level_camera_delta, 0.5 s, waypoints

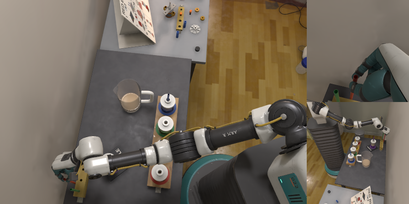R -333 1082 102, -11 87 -48, -97 0 22, 0, tips 15 35 124, 16 53 125, 7 43 66, -9 40 58, -21 40 53. Base. Camera 1275, 0 93 36, 100 0 0

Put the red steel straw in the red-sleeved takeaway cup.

R513430501500485500500t502513496i502488495m500501497r499502499l500501499 B500500500
